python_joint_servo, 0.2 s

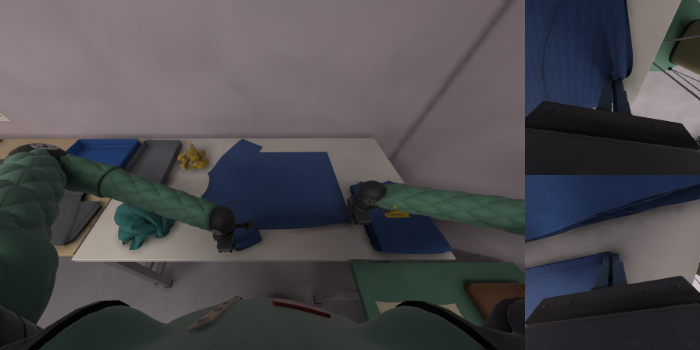R joints 59 75 -94 128 -119 69 -31, 489 -382 14, 0 0 -100, -100 0 0, 4. L joints 74 44 -119 138 51 -74 13, 387 127 14, 0 0 -100, -100 0 0, 5. Torso joints 767. Base. Head 0 49. Camera 137 -2 723, 66 0 -75, 0 -100 0
right.servo_j([1.028, 1.310, -1.648, 2.235, -2.083, 1.201, -0.546])
right.gripper.move(0.004)
left.servo_j([1.293, 0.770, -2.084, 2.412, 0.884, -1.288, 0.223])
left.gripper.move(0.005)
torso.move(0.767)
base.move(0.000, 0.000, 0.000)
head.move(0.001, 0.849)

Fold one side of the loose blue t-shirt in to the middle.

right.servo_j([1.035, 1.307, -1.644, 2.227, -2.055, 1.214, -0.560])
right.gripper.move(0.000)
left.servo_j([1.308, 0.781, -2.069, 2.416, 0.918, -1.282, 0.213])
left.gripper.move(0.006)
